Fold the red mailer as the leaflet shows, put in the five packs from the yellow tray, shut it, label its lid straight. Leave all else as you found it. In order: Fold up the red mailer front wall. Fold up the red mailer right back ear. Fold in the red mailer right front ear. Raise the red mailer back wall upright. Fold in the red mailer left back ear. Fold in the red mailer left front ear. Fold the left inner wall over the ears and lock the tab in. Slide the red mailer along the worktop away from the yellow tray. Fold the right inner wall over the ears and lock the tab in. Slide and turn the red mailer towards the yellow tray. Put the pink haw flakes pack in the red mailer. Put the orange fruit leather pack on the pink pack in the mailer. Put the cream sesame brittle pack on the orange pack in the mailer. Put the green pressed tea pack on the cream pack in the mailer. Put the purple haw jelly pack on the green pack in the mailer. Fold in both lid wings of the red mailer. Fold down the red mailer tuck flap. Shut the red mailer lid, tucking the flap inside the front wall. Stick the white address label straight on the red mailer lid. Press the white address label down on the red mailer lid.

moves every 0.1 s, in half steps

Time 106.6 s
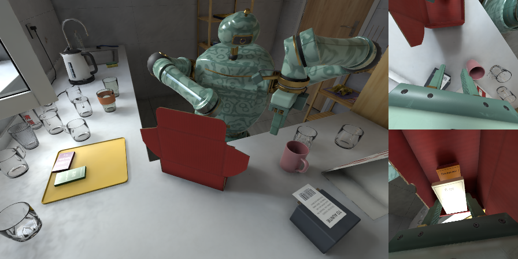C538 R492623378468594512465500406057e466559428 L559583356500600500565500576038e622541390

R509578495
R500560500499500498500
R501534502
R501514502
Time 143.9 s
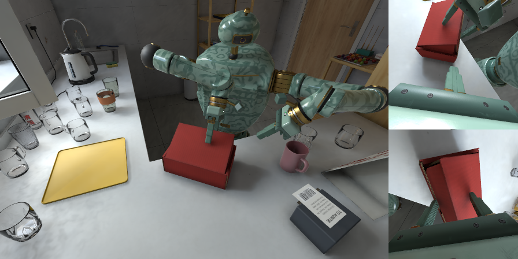C538 R514616382483589458467455417075e459553434 L554603371440576524537500593000e651576390

R509522529524500489500
R507526521519500492500
R505528518513500495500
R505526513508500498500
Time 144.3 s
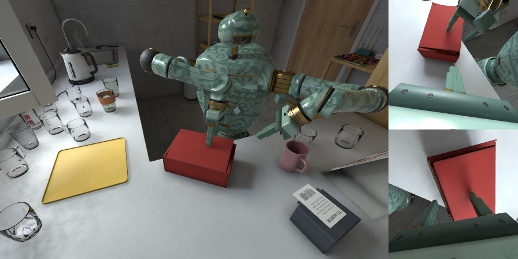C538 R516621386487594468465466413075e458557433 L554603371440576524537500593000e651576390

R503524510505500497500
R503522505505500497500
R502520504
R502514504
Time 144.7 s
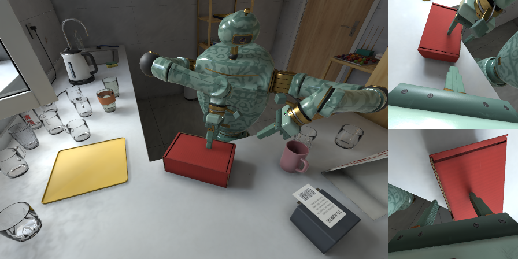C538 R516625387488595470464468412075e458559431 L554602371440576524537500593000e651576390

R502506504502500499500
hold
hold
hold
R499480503504494500500 L508500482487482489530
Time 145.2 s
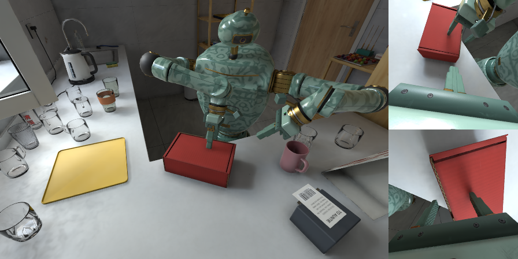C538 R516625387488595470465468412075e458559431 L554603371440577523536501593000e651576390

R494456501505490497500 L518500461474466477500
R466442496508490485500 L523498454468458474500e505470509
R434446490510492472500 L524496455468456474500e500468509
R408454486514494463500 L523496454468454474500e496468505
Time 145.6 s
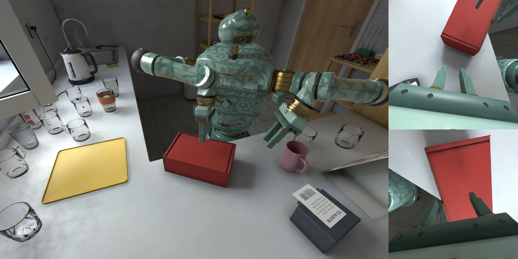C538 R507614386503597475467478408074e448558438 L559603361454588488508518598030e651571391

R401460485515496460500 L526496455468456474500
R398462484516496457500 L528494455466456475500
R398460484516496457500 L529492457468456474500
R398460484516496457500 L529492457468454474500
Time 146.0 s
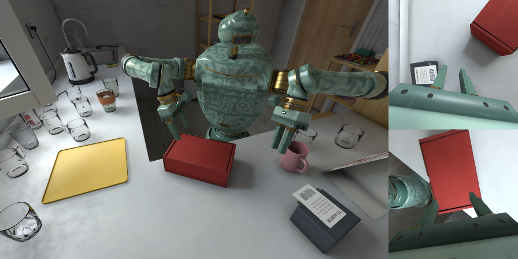C538 R485606382534593487467499406074e432566450 L565601351479588457483540590030e648565391

R407464487516496462500 L529494457468456474500
R441476491509498475500 L532496458468456474500
R478490498 L534502457468456474500
L535520456472462477500
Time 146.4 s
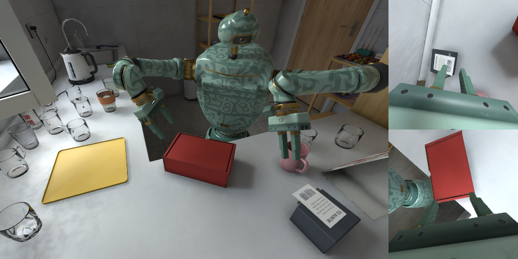C538 R474602381548587492469509406074e428569453 L571602342511576436467563570030e638557388

L534540457479470482500
L528562463487482489500
L519568472
L510544485
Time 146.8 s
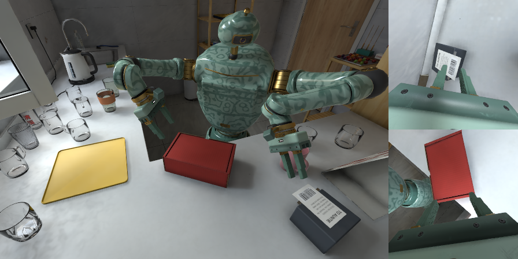C538 R474602381548588492468509406074e429569453 L576614335523570432465571561030e634560384

L505514497
L501500502
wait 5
R501498502
R502498504
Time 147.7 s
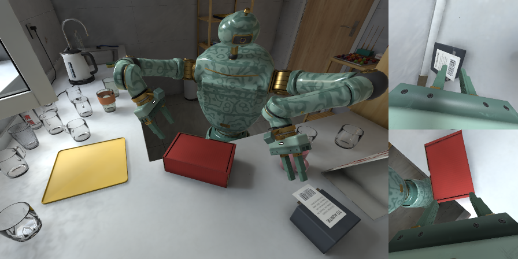C538 R474602381547588492468509406074e429569453 L576615334523570432465571561030e634561384

hold
hold
hold
L508516498
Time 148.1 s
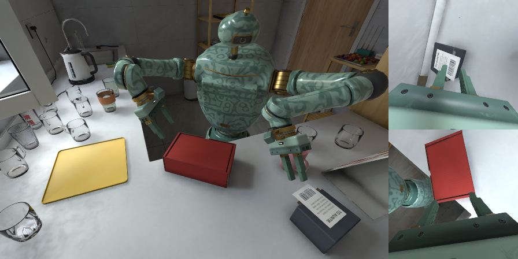C538 R474602381547588492468509406074e428569453 L576615334523570432465571561030e634561384

L516532496500502500500
L520536491
L521532489500502500500
L518518483
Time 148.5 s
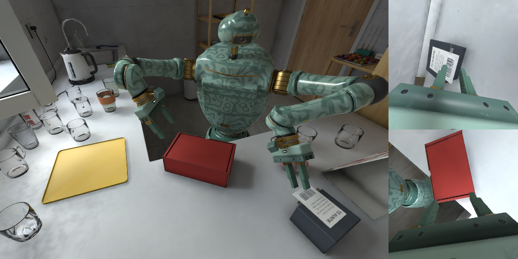C538 R474602381547588492468509406074e428569453 L581623332522570432466571562030e637565384

L515506481
L509498486
hold
hold
hold
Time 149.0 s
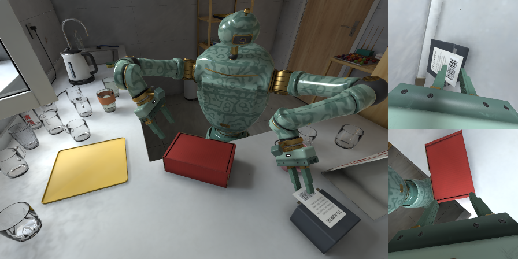C538 R474602381547588492468509406074e428569453 L582623329522570432466571562030e638567384

L502496499500500500470
L502492499
L504486498
L503498501
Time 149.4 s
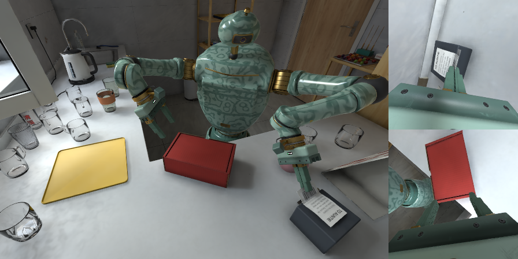C538 R475602381547588492468509406074e428569453 L583620328522568431466572560000e639565385

L501498502
L501492502504500503500
L502480499
L503470496
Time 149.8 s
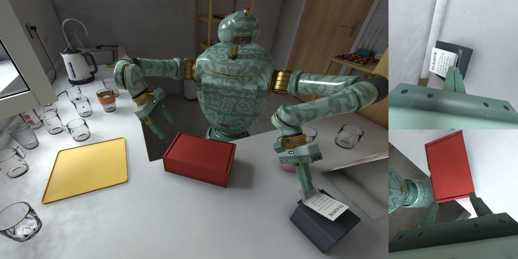C538 R474602381547588492468509406074e428569453 L583618328522570432466571562000e639565385

L503462496e502482508
L504460498e503480510
L503450496e504476512
L504442495
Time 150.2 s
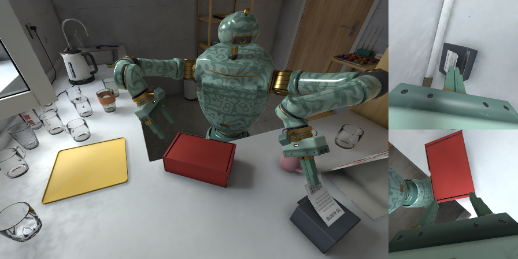C538 R474602381547588492468509406074e428569453 L583609327522570432466571562000e640561387

L502434499
L496434505500502500500
L473438517500508500500
L445448534500516500500
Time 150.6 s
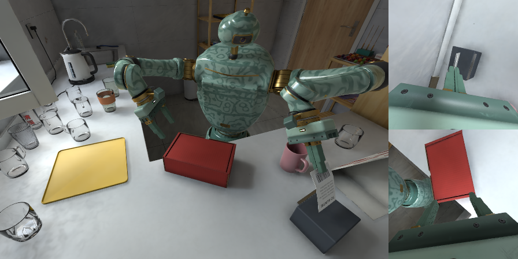C538 R474602381547588492468509406074e428569453 L581596328520570432467570563000e639555389

L421472547499522498500
L407494555499526498500
L398504559500530500500
L397506562501530502500
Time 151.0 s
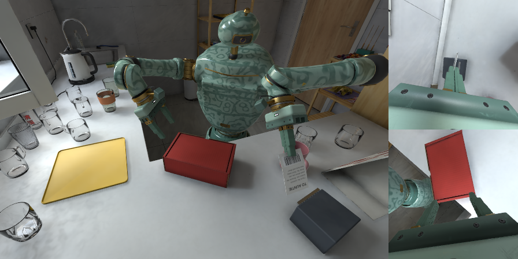C538 R474602381547588492468509406074e428569453 L562593339508570429480571567000e631550387

L398506564501530502500
L397506562500530500500
L399506561500530500500
L399508561501530502500
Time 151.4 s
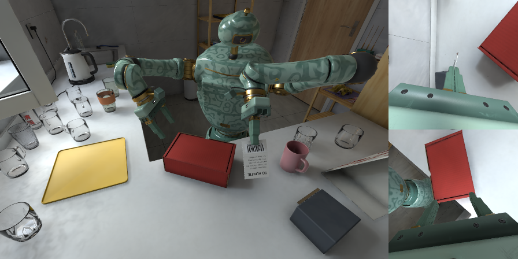C538 R474602381547588492468509406074e428569453 L541594352492570429495571570000e617548384

L397506562501530502500
L395506563500530500500
L395504563500530500500
L396506565501530502500
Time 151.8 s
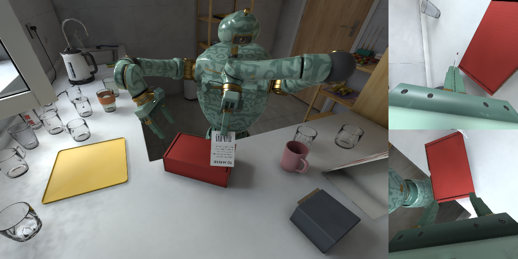C538 R474602381547588492468509406074e428569453 L516595367476570433512571570000e597547383

L398506564501532502500
L405506560499530503500
L439502539499518503500
L478500514
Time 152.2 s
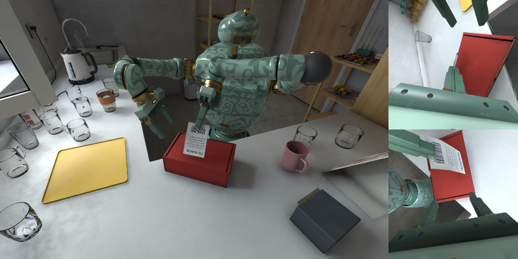C538 R474602381547588492468509406074e428569453 L501597377465570438522571567000e587548384

hold
hold
hold
hold
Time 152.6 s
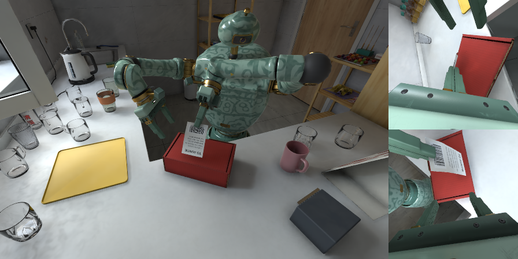C538 R474602381547588492468509406074e428569453 L500597377465570438522571567000e587548384

R500498500500500500460 L501514502500502500500
R500498500500500500460 L501530502
R501500502500500500472 L502538504
L505536509
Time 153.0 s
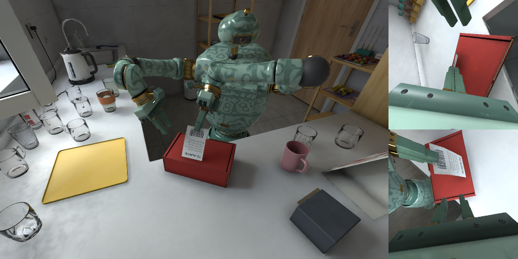C538 R474602381547588492468509406028e428569453 L500602377464570438523571567000e586551383

L507530517
R503498501 L507526521
R518506495 L507528521
R536512487 L509528520
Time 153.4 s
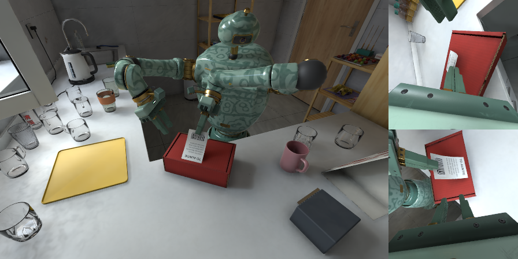C538 R477603380548588492468509406028e430569451 L502609382464570438523571567000e584553382

R545516483 L507528517
R546516484 L506530515
R544516485 L505532513
R544516485 L504530512
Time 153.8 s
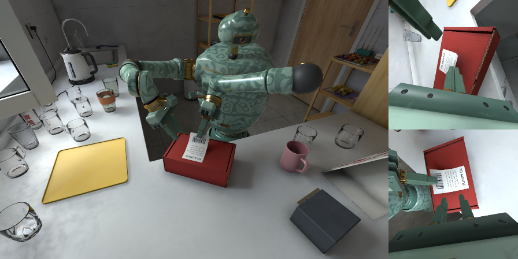C538 R485606377547588493468509406028e433571447 L503615384464570438523571567000e582555382

R544518485498500501500 L504518507
R543522486 L502506504
R537528489494500501500
R532534492490500503500
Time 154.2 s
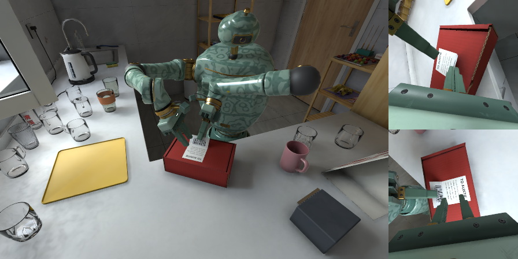C538 R494611374547588491469507405028e436573442 L503618385464570438523571567000e581556382

R527538495490500503500
R526536497490500503500
R516524500492500502500
hold
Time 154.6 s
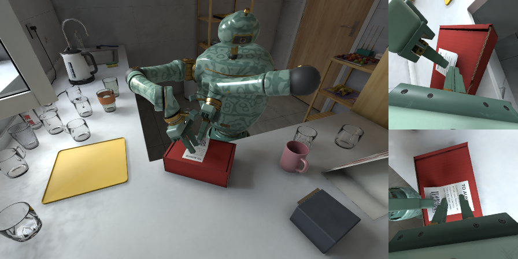C538 R499618373545588486469500405028e436577441 L503618385464570438523571567000e581556382

hold
hold
R500506500
R500512500
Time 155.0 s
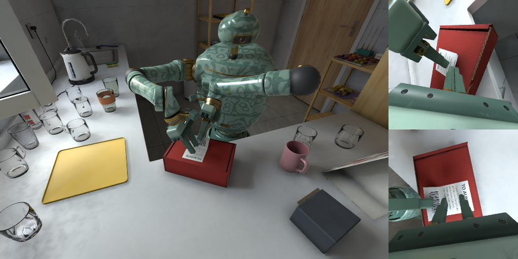C538 R498619373545588485469500405028e436577442 L503618385464570438523571567000e581556382

R501514502
R501512502
R501510502
hold
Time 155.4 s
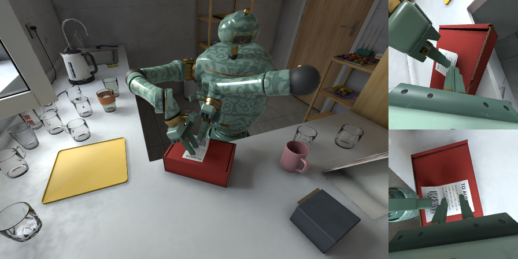C538 R498620373545588485468500405028e436578442 L503618385464570438523571567000e581556382

hold
L501496502500500500516
hold
hold
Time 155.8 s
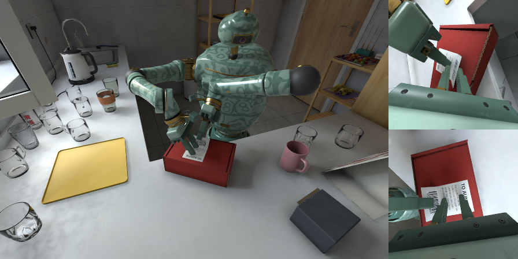C538 R498620373545588484469499405028e435579442 L503618385465570438523571567016e581556382

hold
L501496506
L501496506
L506494515
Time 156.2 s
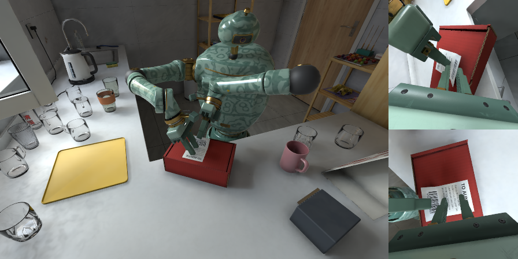C538 R498620373545588484469499405028e435579442 L503617386464570438523571567016e581556382

L512492530
L524486532503500501500
L544480519512502501500
L564474497518504499500
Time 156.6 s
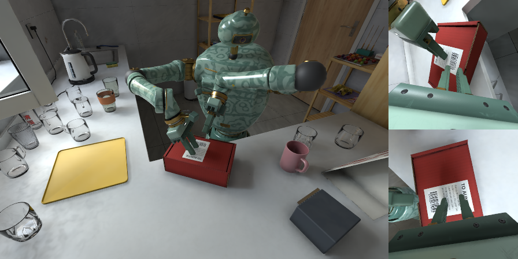C538 R498620373545588484469499405028e436579442 L511614391463573442524567570016e585554382

L579468478522506499500
L584466466527506499500
L587464463529506498500
L587464463529506498500
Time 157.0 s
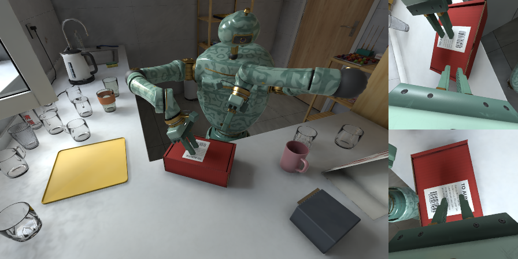C538 R499620373545588484469499405028e435579442 L528606384461582459527553580016e613558379

L588464464529506498500
L569472472522504499500
L533486485512502501500
hold
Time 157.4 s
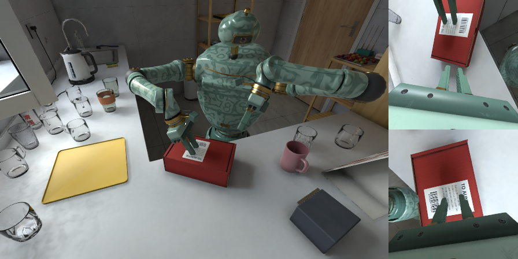C538 R499620373545588484469499405028e435579442 L539601380460587471529543586016e632563382

hold
hold
L502498499
R501506502
R503498510
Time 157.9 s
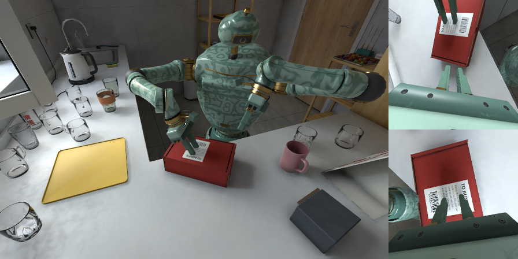C538 R499620373545588484469499405028e435579442 L539601380460587470529542586016e632563382

R506488520
R511486533
R514490543
R512502539
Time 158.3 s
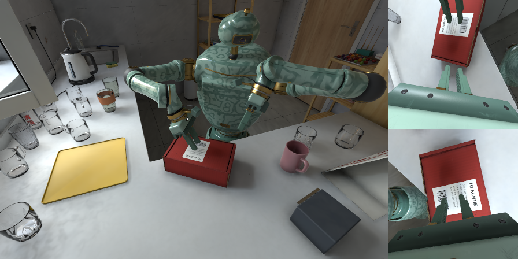C538 R501619379545588485468500405028e433578444 L539601379460587471529542586016e632563382

R509508529
R506514515
R503514505
R501510502
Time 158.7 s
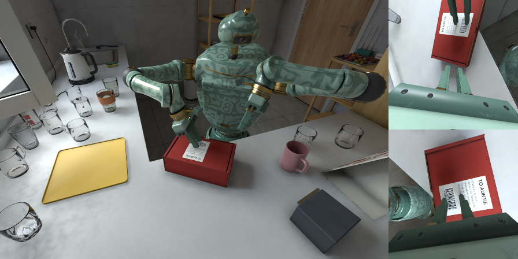C538 R502621382545588485468500405028e432579446 L539601379460587471529542586016e632563382

hold
hold
R498486501508500498522 L498500501500500500534
R496464505514500497500
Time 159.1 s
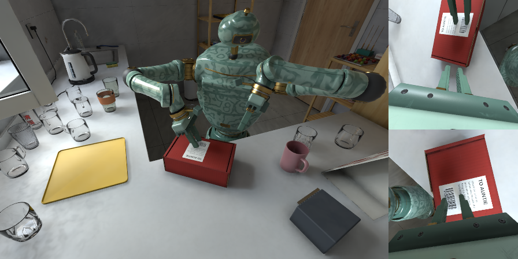C538 R502620382545588486468501405037e432579446 L539601379460587471529542586028e632563382

R479448516508500498500
R459448533497500499500
R439450547488500502500
R433456552483500502500
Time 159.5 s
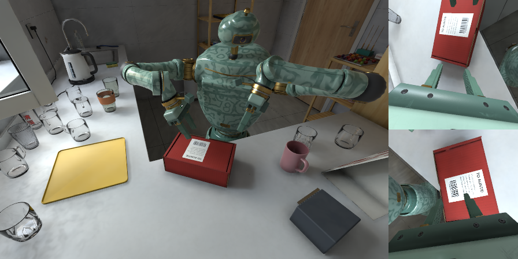C538 R494610388546588486468501405050e427574453 L539601379460587471529542586050e632563382

R431458553481500503500
R432458555481498503500
R434458554484498504500
R436460550484500504500
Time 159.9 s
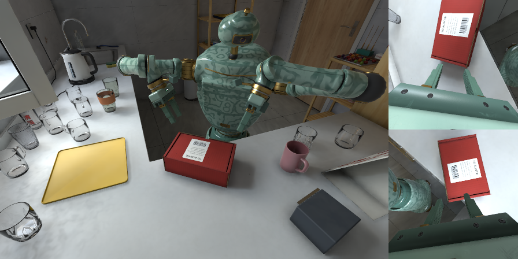C538 R479601400544586474469487406050e418573472 L539601379460587471529542586050e632563382

R461476532490500503500
R484490513
L502500499
hold
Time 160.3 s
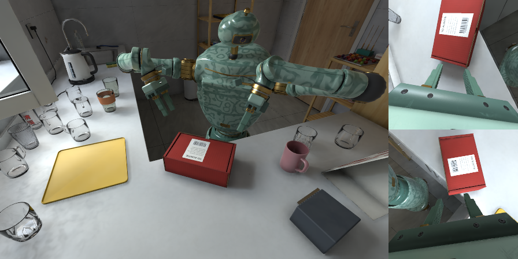C538 R474598404543585470469483407050e416573479 L539601379460587471529542586050e632563382

hold
hold
hold
hold
